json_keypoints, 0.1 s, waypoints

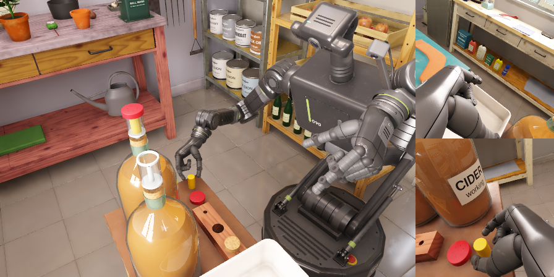R 521 -245 48, 33 73 -60, 91 -41 0, 22, tips 15 21 125, 15 73 126, 6 43 75, -10 40 66, -21 39 60. L 568 222 436, 58 -56 -59, -70 -72 0, 72, tips 15 12 123, 15 -105 124, 6 -44 74, -10 -41 67, -22 -39 60. Camera 957 443 800, -48 -64 -59, -78 62 -4
{"right": {"points": [480.7, -333.1, 119.6, 501.5, -236.6, 48.1, 539.9, -254.0, 48.3], "thumb": [15.1, 20.9, 124.5], "index": [15.3, 72.8, 125.7], "middle": [6.3, 43.3, 74.6], "ring": [-10.2, 40.1, 66.0], "little": [-21.1, 38.7, 59.7]}, "left": {"points": [498.6, 289.1, 506.4, 536.3, 188.9, 435.4, 600.3, 254.7, 435.8], "thumb": [14.6, 12.4, 122.8], "index": [14.7, -105.0, 123.9], "middle": [6.4, -43.7, 74.0], "ring": [-10.0, -40.6, 66.5], "little": [-21.5, -39.2, 60.2]}}

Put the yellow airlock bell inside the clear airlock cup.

{"right": {"points": [480.6, -333.5, 120.0, 502.5, -237.5, 48.3, 539.6, -254.6, 48.4], "thumb": [15.2, 23.8, 124.5], "index": [15.2, 69.9, 125.8], "middle": [6.2, 43.2, 74.3], "ring": [-10.5, 41.0, 66.6], "little": [-20.7, 38.8, 59.6]}, "left": {"points": [499.2, 289.1, 507.0, 535.9, 189.0, 435.4, 600.5, 254.2, 436.0], "thumb": [14.7, 12.5, 122.7], "index": [14.7, -105.2, 124.0], "middle": [6.4, -43.8, 73.7], "ring": [-10.1, -40.7, 66.5], "little": [-21.4, -39.1, 60.3]}}
